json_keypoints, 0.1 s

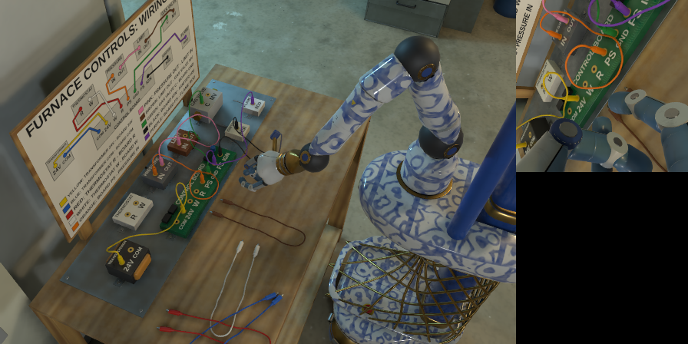R 524 246 984, 77 0 -64, -64 -1 -77, 23, tips 0 28 103, 14 7 146, -13 8 146. Base. Camera 132 1041 2071, 26 -58 -77, -91 -41 1
{"arm": {"points": [432.1, 246.4, 1061.0, 537.9, 246.6, 1000.4, 510.0, 246.3, 967.2], "thumb": [0.0, 28.2, 102.7], "index": [13.5, 7.3, 146.3], "middle": [-13.3, 7.7, 146.3]}, "base": [0.0, 0.0, 0.000]}

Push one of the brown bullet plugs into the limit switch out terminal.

{"arm": {"points": [432.1, 246.2, 1046.8, 538.0, 246.5, 986.3, 510.0, 246.3, 952.9], "index": [14.3, 7.0, 146.1], "middle": [-13.2, 7.8, 146.3]}, "base": [0.0, 0.2, 0.000]}
